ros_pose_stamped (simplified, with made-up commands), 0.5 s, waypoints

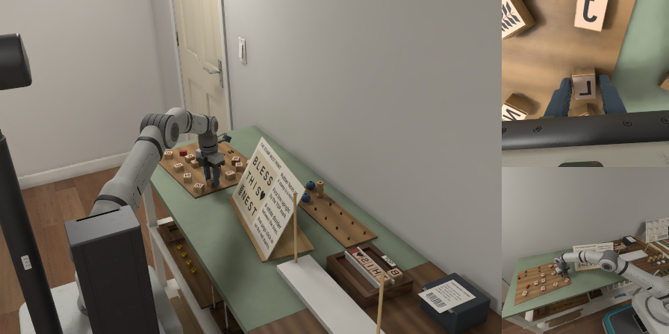R 606 -483 33, 0 -1 -100, -93 -36 0, 36. Base. Camera -1044 69 978, 82 -35 -46, -42 -91 -5
pose: {position: {x: 0.6063, y: -0.4830, z: 0.0330}, orientation: {x: 0.825, y: -0.565, z: 0.001, w: 0.003}}
gripper: {position: 0.0359}
base: {forward: 0.0000, left: 0.0000, turn_left: 0.000}

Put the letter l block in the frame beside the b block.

pose: {position: {x: 0.6065, y: -0.4830, z: 0.0336}, orientation: {x: 0.825, y: -0.565, z: 0.001, w: 0.003}}
gripper: {position: 0.0000}
